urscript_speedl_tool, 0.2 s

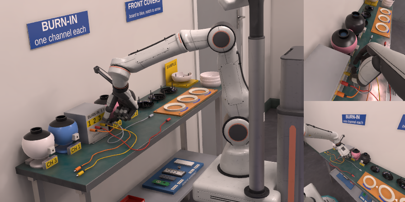R -230 681 1821, -48 87 -7, 47 32 82, 5, tips 24 47 155, 26 84 157, 9 64 90, -14 60 80, -32 59 73. Base. Camera 1537, -2 31 95, 100 7 0

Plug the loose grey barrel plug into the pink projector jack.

speedl(in_tool([-0.071, 0.034, -0.122, -0.11, 0.15, 0.14]), a=5)
rq_move(228)
set_thumb([0.000, -0.003, 0.000])
set_index([-0.002, 0.012, -0.002])
set_middle([-0.002, -0.001, 0.024])
set_ring([0.000, -0.010, 0.032])
set_little([0.004, -0.010, 0.022])
set_base([0.000, 0.000, 0.00])
